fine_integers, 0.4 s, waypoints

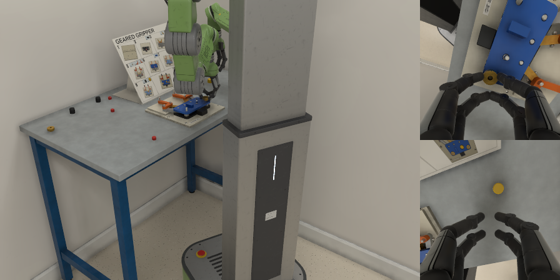R 549 -148 92, 0 1 -100, 20 -98 -1, 16, tips 19 -16 147, 18 16 146, -18 16 146, -18 -16 147. L 351 -11 59, 0 0 -100, 72 69 0, 20, tips 18 18 146, 18 -18 146, -18 -5 141, -18 5 141. Base. Camera -1185 742 776, 79 -39 -48, -45 -89 -1
54854,-14847,9219,-31199,-3084,48,1644,1854,-1632,14661,1842,1612,14641,-1842,1621,14643,-1842,-1617,14658,35065,-1080,5927,12371,28869,3,2041,1845,1846,14592,1842,-1795,14577,-1842,-502,14095,-1842,493,14113,0,0,0

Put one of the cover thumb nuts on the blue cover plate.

54850,-14864,9177,-31202,-3079,58,1636,1853,-1605,14702,1842,1694,14641,-1842,1602,14643,-1842,-1652,14669,33683,-1677,6078,23703,20635,-19,548,1836,-879,13207,1842,2025,12393,-1842,1752,12658,-1842,-1693,12672,17,17,2
